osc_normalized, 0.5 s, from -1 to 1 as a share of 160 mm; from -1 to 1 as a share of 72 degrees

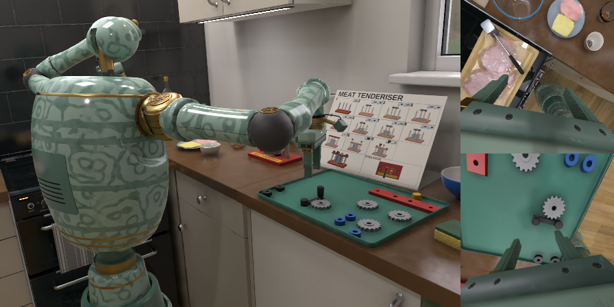R 350 -505 92, -1 0 -100, -99 -17 1, 67. L 336 330 284, 29 0 -96, 0 -100 0, 110. Base. Camera -594 -989 446, 74 61 -27, 62 -78 -6

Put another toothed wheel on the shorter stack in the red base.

[-0.170, -0.174, -0.038, -0.007, 0.000, -0.270, -0.22, 0.000, 0.000, 0.000, 0.000, 0.000, 0.000, -1.00, 0.000, 0.000, 0.000]
